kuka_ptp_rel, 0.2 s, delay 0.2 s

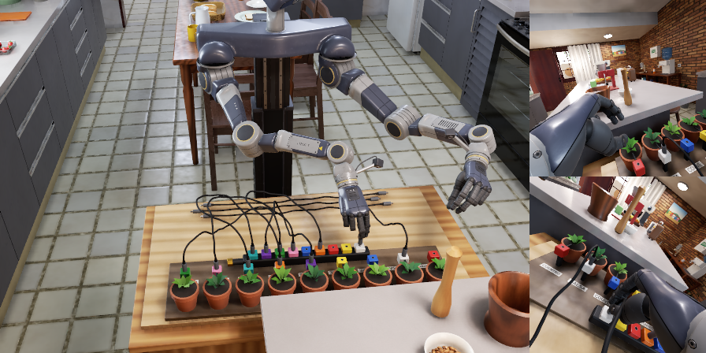R joints -23 73 -60 37 16 -60 66, 666 180 118, 22 13 -97, 98 0 22, 0, tips 16 38 125, 23 49 125, 7 54 126, -10 42 60, -22 40 54. L joints 38 75 -16 26 81 -66 -38, 732 400 247, 37 -57 -73, -88 3 -47, 26, tips 15 -26 124, 24 -67 125, 6 -67 125, -10 -40 66, -21 -39 59. Torso joints 625. Base. Camera 1816 -194 1125, -82 7 -56, 9 100 -2

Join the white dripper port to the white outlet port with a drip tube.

R: PTP_REL {A1 0.04, A2 -0.02, A3 0.02, A4 0.06, A5 -0.01, A6 -0.02, A7 -0.01}
R: GRIP(0.5)
R: SET_ring({ring_x 0.0, ring_y 1.0, ring_z -1.0})
L: PTP_REL {A1 -0.01, A2 -0.02, A3 -0.02, A4 0.07, A5 -0.02, A6 0.01, A7 0.05}
L: GRIP(25.4)
